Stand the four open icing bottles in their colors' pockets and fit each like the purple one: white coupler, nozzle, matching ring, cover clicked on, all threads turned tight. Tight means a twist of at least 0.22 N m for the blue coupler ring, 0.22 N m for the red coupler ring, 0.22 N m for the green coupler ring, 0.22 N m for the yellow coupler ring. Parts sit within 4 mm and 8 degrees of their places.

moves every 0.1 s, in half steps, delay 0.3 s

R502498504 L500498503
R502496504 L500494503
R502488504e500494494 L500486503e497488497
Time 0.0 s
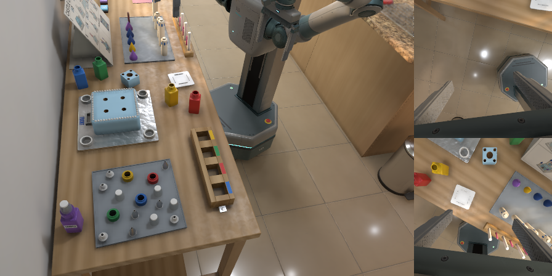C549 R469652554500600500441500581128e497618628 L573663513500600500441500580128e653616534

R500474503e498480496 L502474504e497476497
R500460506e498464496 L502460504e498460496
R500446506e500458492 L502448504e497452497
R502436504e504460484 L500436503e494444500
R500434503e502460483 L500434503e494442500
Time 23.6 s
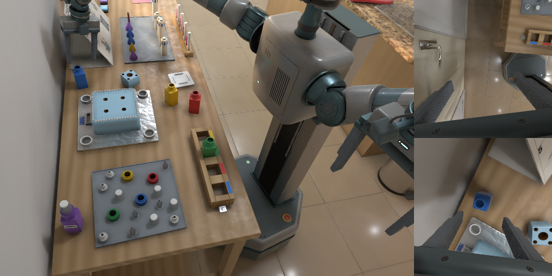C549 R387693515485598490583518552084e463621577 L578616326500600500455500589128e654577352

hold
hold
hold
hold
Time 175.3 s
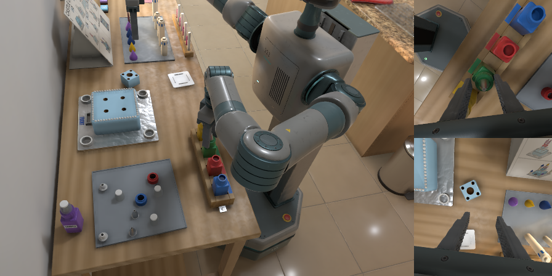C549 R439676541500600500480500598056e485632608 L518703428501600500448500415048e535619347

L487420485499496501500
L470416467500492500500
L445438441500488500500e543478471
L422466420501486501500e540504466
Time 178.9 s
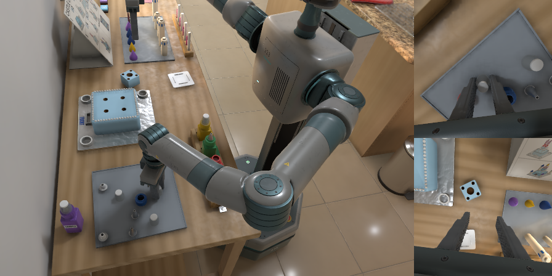C549 R439676541500600500480500598056e485632608 L476725388501600500472500404028e542640336

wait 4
L503472500e501478501
L503442500
L507406504499490501500
L516386512500480500500
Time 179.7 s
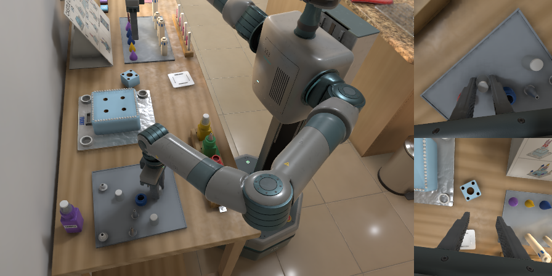C549 R439676541500600500480500598056e485632608 L476725388501600500472500404028e542640336

L528378526500468500500e514428502
L544380538500462500500e513426507
L562394554500460500500e514426508
L573412568501458499500
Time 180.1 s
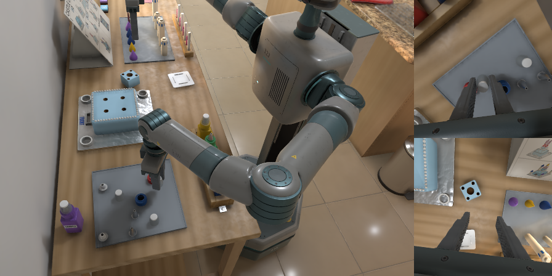C549 R439676541500600500480500598056e485632608 L478710389500600500479500402028e543632336

L585432579501458499500
L593450585501458499500
L597466590501458499500e498452520
L600478592501458499500e490450529
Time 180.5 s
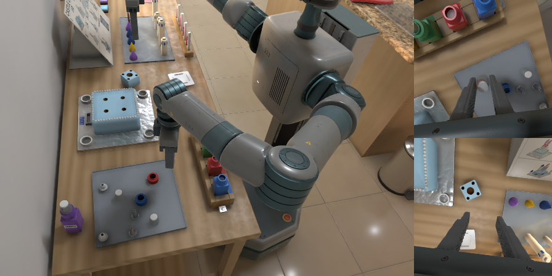C549 R439676541500600500480500598056e485632608 L487692398499600500503500400028e546619337

L601488594501458499500e483450536
L598494591501458499500e479456540
L584498577501464499500e478464539
L566500561501472499500e480472533
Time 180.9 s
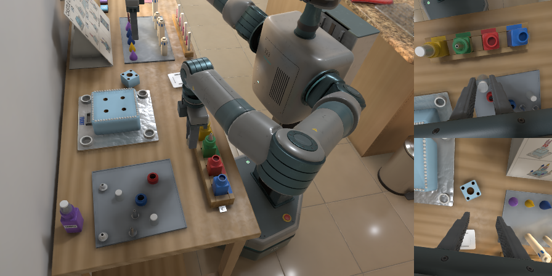C549 R439676541500600500480500598056e485632608 L503686414499600500527500404028e547610340

L540500537501484499500
L522500518
L509500505501498499500
hold
